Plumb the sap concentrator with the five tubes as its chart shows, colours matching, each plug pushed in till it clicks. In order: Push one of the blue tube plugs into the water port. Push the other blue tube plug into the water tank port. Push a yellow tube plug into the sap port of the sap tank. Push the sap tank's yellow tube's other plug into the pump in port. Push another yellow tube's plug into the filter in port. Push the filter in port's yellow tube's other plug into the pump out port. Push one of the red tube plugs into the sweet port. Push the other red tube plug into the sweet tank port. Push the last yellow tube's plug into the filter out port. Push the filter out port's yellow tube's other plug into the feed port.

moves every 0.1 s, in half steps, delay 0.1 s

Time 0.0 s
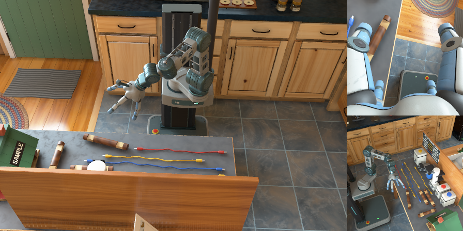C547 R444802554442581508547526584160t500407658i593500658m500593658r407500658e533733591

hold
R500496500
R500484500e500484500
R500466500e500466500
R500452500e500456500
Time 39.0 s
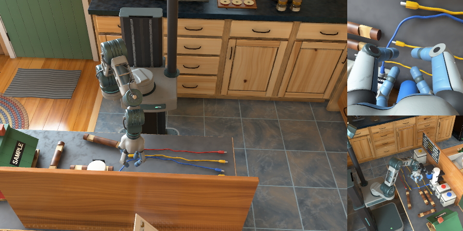C547 R465822484491599487587502451041t500470657i531500658m500530657r470500658e446717547

R606500511496468494500e532506503
R606500507496468494500
R606500507496466494500
R608500507494466493500
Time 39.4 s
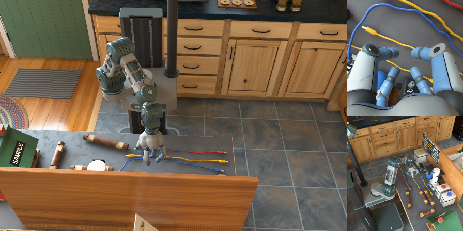C547 R488822487499598483596497473041t500470657i531500658m500530657r470500658e454719546

R606500507494466493500
R606500507494466493500
R606500507494468493500
R606500507494468493500
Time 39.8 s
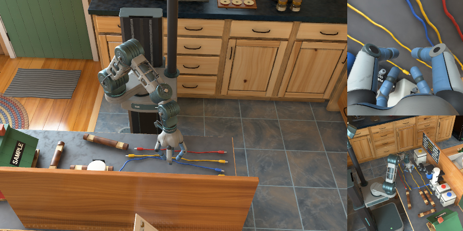C547 R511822488508598479600492498041t500470657i531500658m500530657r470500658e464721544

R606500507494468493500
R606500507494466493500
R606500507495466491500
R606500507494468493500e545528487
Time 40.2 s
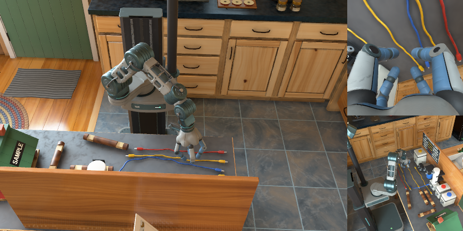C547 R534822489517596479597488523041t500470657i531500658m500530657r470500658e474724541

R603500508494468493500
R599500508494468493500
R592500505494470493500
R570502504496478494500
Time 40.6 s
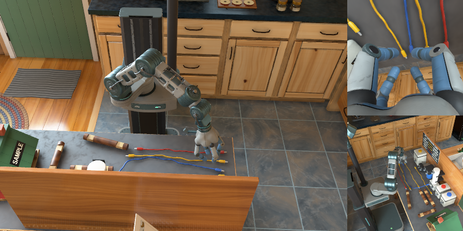C547 R558822491527594481587485547041t500470657i531500658m500530657r470500658e485729538

R547500503497486497500
R522498501
R508500501499498497500
hold
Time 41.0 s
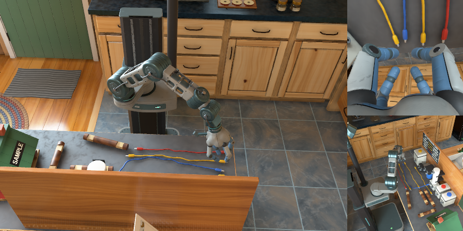C547 R564822491529594481584485553041t500470657i531500658m500530657r470500658e489731537

hold
hold
R496506498502500505500t500503499i496500499m500496499r504500499
R494514498505500509500t500512495i481500492m500481492r519500492
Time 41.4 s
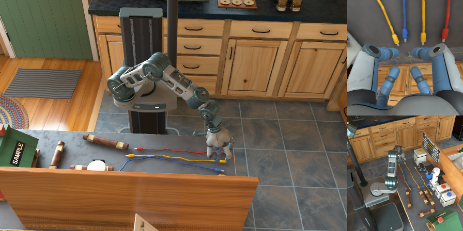C547 R564822491530594481583484553041t500470657i531500658m500530657r470500657e489731537

R493526497509500515500t500503499i495500498m500495498r505500498
R491534496514500519500t500511496i482500492m500482492r518500492
R489540495514500523500t500497503i506500504m500506504r494500504
R487540494514500523500t500504499i493500498m500493498r507500498
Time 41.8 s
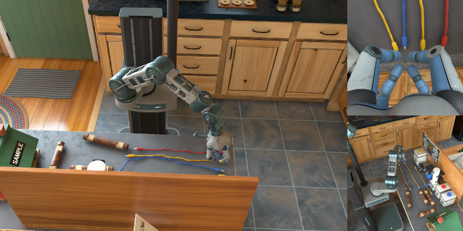C547 R562828491519598488585490552016t500480654i516500652m500515652r485500652e495735532

R489542495514500523500t500494503i510500505m500510505r490500505
R487544494515500522500t500496502
R491548496510500517500
R490548498506500511500
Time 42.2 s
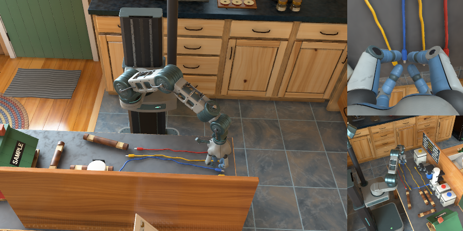C547 R559839490501600499586499551030t500475657i524500657m500524657r476500657e504743527

R494540499
R496530500
R497516501
hold
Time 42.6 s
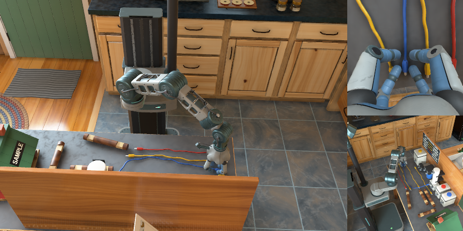C547 R558845490499600500586501551031t500475658i525500657m500525657r475500657e506746525

hold
R500500500t500505500i496500500m500496500r504500500
hold
Rt500505500i495500500m500496500r505500500
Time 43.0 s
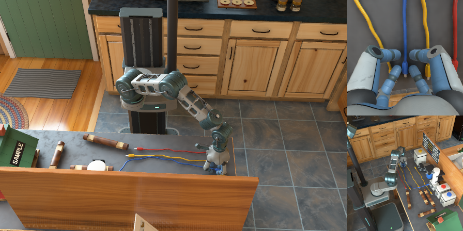C547 R558845490499600500586501551027t500477658i524500657m500523657r477500657e506746525

Rt500505500i495500500m500495500r505500500
Rt500505500i495500500m500501500r499500500
Rt500505500i495500500m500501500
Rt500505500i495500500
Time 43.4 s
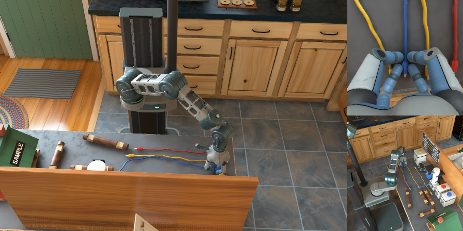C547 R558845490499600500586501551019t500483658i518500657m500522658r478500658e506746525

Rt500505500i495500500
Rt500506500i495500500
Rt500507499i494500500
Rt500503499i493500499
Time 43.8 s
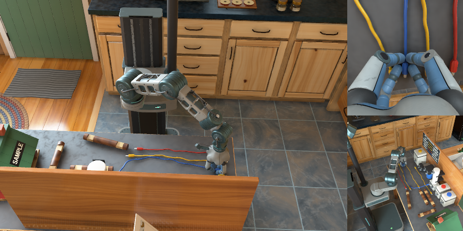C547 R558845490499600500586501551016t500487659i514500659m500523658r477500658e506746525

Rt500502498i492500499
Rt500509495i488500494m500492496r508500497
Rt500521488i472500481m500474486r525500486
Rt500530480i459500466m500462474r538500474
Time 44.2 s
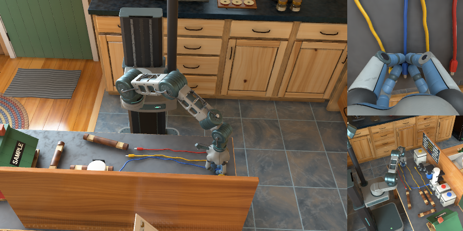C547 R558845490499600500586501551012t500488658i512500659m500519656r480500657e506746525

Rt500532478i457500463m500463473r537500472
R500500500t500531478i458500464m500466475r534500475
R500488500i458500463m500466474r535500474e492502503
R500476500t500532477i457500462m500465473r536500473e492496503
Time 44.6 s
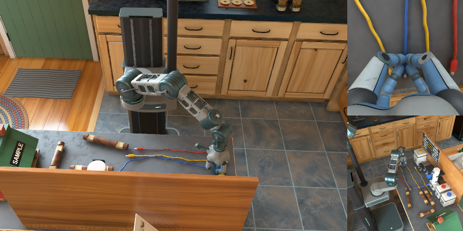C547 R558845490499600500586501551007t500489658i511500659m500515655r484500655e505746526

R500468500i456500461m500464472r537500472
R500468500
R500480500
hold
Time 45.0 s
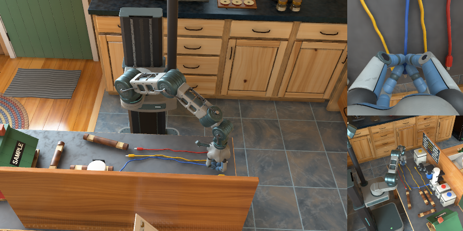C547 R558838490499600500586501551007t500489658i511500658m500515655r484500655e504744526

hold
hold
hold
R494484499499502497500
R486466498497504497500
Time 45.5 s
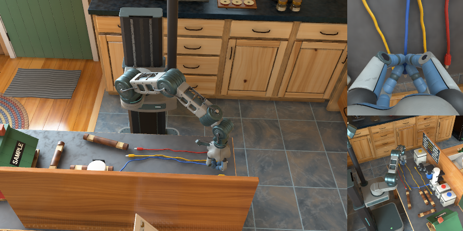C547 R558838490499600500586501551007t500489658i511500658m500515655r484500655e503743527

R473438497494510493500
R462418497494514489500
R454404495493516486500
R449402493492516488500i457500461
